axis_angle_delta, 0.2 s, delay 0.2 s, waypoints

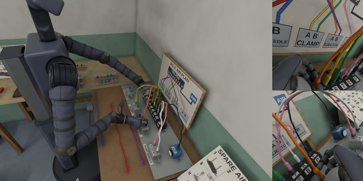R 474 -288 78, 90 20 -39, 25 -96 9, 5, tips 18 31 107, 18 58 108, 6 45 63, -10 43 56, -22 42 51. L 608 -177 89, -30 -80 -52, -92 39 -7, 5, tips 19 -32 106, 19 -59 108, 7 -45 63, -10 -44 55, -22 -42 51. Base. Camera 97 -815 843, 38 68 -63, 89 -46 4

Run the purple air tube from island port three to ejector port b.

right position: -0.6 -0.1 0.3; rotation: -0.31 0.90 -0.31 0.1; gripper: 0.9; thumb: -0.1 -0.2 -0.1; index: -0.1 0.6 0.0; middle: 0.0 -0.1 0.9; ring: 0.0 -0.2 0.5; little: 0.1 -0.3 0.7
left position: 0.2 0.6 0.4; rotation: 0.37 0.92 -0.09 0.9; gripper: 1.0; thumb: -0.1 0.3 0.1; index: -0.1 -0.6 0.0; middle: 0.0 0.2 0.7; ring: 0.0 0.2 0.4; little: 0.1 0.2 0.4
base: 0.0 0.0 0.1
